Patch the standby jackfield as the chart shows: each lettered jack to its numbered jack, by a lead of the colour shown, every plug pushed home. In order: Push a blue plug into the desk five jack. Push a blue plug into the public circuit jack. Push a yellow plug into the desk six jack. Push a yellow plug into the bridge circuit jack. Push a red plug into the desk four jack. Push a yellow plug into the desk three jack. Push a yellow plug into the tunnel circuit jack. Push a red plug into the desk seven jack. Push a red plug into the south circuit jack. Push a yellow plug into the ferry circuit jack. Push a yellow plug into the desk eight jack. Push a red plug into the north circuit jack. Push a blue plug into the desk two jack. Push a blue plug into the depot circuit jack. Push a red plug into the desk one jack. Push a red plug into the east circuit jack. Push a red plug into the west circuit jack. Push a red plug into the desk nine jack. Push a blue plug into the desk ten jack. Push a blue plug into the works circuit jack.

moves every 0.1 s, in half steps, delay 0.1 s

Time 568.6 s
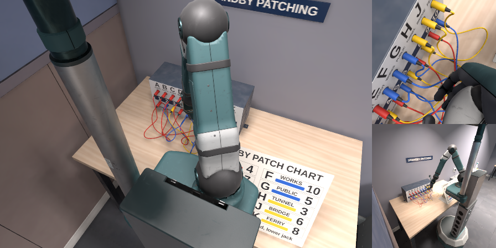C549 R482690434446554565558579481015t517526607i517568607m506543575e498561363

R426448525508450485500
R443462519507464490500
R467478510504480496500
hold
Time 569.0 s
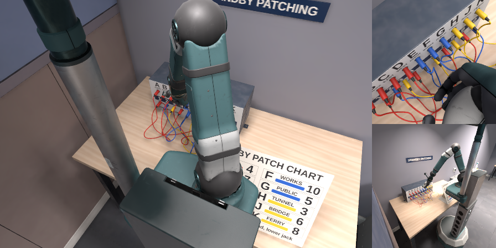C549 R467679438433560545569572507015t517526607i517568607m506543574e496558357

hold
hold
hold
hold
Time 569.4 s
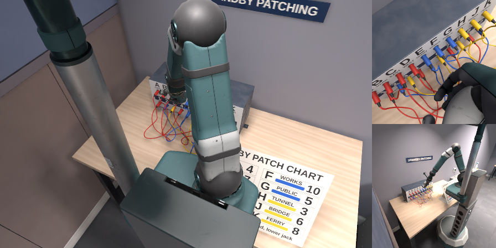C549 R466678438432560543569572509015t517526607i517568607m506543574e496558357

hold
hold
hold
hold
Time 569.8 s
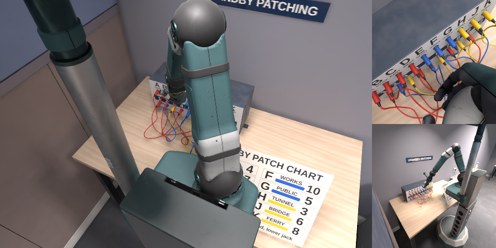C549 R465678438432559544569572509015t517526607i517568607m506543574e496558357

hold
hold
hold
hold
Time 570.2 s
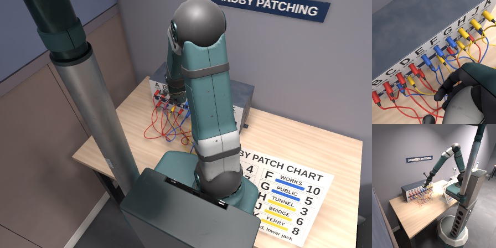C549 R465678438432559544569572509015t517526607i517568607m506543574e496558357

done
